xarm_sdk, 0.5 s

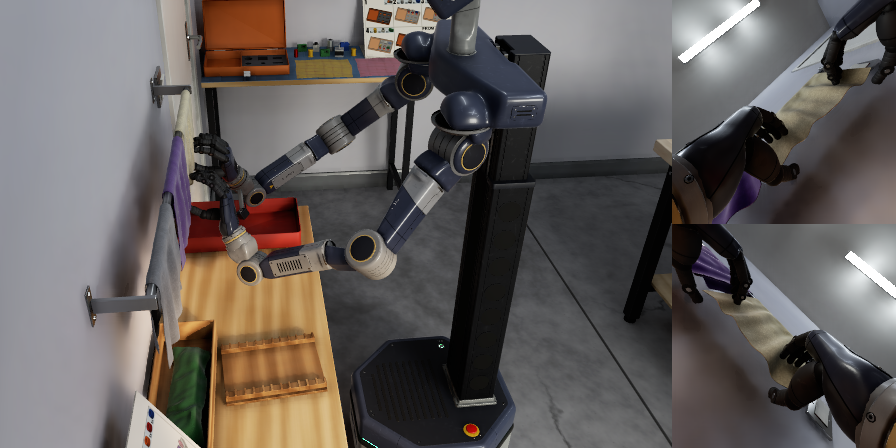R 680 -86 267, 91 17 38, -42 39 82, 49, tips 15 15 124, 21 79 125, 4 79 125, -12 80 122, -27 82 110. L 676 95 271, 91 -19 38, 42 38 -82, 49, tips 15 -15 124, 21 -79 125, 4 -79 125, -13 -80 121, -28 -82 109. Base. Camera 511 1484 1057, -11 -83 -54, -99 12 1
right.set_servo_cartesian([680.0, -86.3, 267.0, 64.9, 25.0, 89.6])
right.set_gripper_position(438)
right.move_thumb(15.3, 14.6, 124.1)
right.move_index(21.1, 79.0, 124.8)
right.move_middle(3.8, 79.1, 125.0)
right.move_ring(-12.2, 80.1, 121.6)
right.move_little(-27.4, 82.0, 109.6)
left.set_servo_cartesian([675.7, 95.1, 271.1, -65.1, 25.3, -90.6])
left.set_gripper_position(438)
left.move_thumb(15.0, -14.6, 124.3)
left.move_index(20.9, -78.7, 124.8)
left.move_middle(4.3, -79.4, 124.9)
left.move_ring(-12.9, -79.8, 121.1)
left.move_little(-27.9, -81.7, 108.9)
base.move(0.0, 0.0, 0.0)

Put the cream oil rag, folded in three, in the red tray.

right.set_servo_cartesian([681.2, -85.8, 270.7, 65.0, 25.1, 89.6])
right.set_gripper_position(440)
right.move_thumb(15.4, 14.4, 124.1)
right.move_index(21.1, 79.2, 124.8)
right.move_ring(-12.2, 80.2, 121.7)
right.move_little(-27.3, 82.2, 109.6)
left.set_servo_cartesian([677.2, 95.1, 275.7, -65.2, 25.3, -90.6])
left.set_gripper_position(441)
left.move_thumb(15.2, -14.4, 124.3)
left.move_index(20.9, -78.9, 124.8)
left.move_middle(4.4, -79.5, 124.9)
left.move_ring(-12.9, -79.9, 121.1)
left.move_little(-27.8, -81.8, 108.9)
base.move(0.0, 0.2, 0.0)
